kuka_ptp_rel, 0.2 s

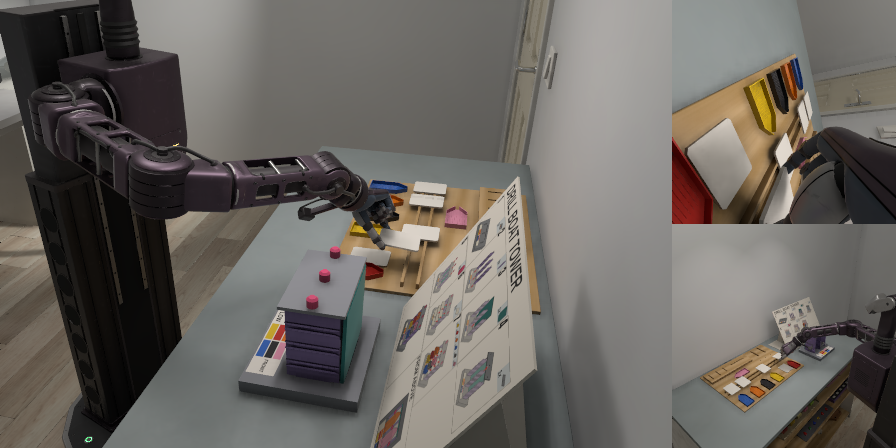R joints 85 16 -95 80 99 -35 -63, 558 125 889, 51 20 -84, -34 94 2, 36, tips 13 5 105, 13 71 105, 5 38 53, -8 34 48, -18 34 44. Torso joints 595. Base. Camera 996 -731 1419, -47 74 -47, 84 54 1

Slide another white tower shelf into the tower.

PTP_REL {A1 0.53, A2 5.45, A3 -0.01, A4 6.42, A5 -1.73, A6 0.68, A7 1.64}
GRIP(20.9)
